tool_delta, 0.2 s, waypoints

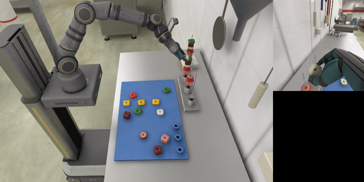R 189 542 747, 68 73 0, -1 0 -100, 18, tips 13 18 104, 13 60 105, 6 37 57. Base. Camera 794, -5 71 70, 100 7 0

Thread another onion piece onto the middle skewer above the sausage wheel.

R514500517499500501485t500505499i500496499m500500500 B500501500
